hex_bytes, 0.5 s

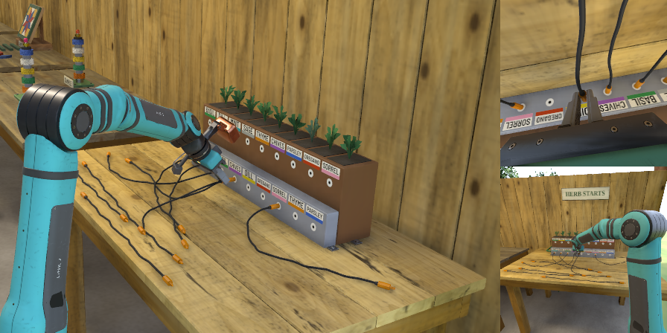R -49 650 1770, 51 76 39, -60 -1 80, 12. Base. Camera 1547, 2 32 95, 100 -5 0

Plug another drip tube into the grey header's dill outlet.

7367A798184B7E6869FFF800800800
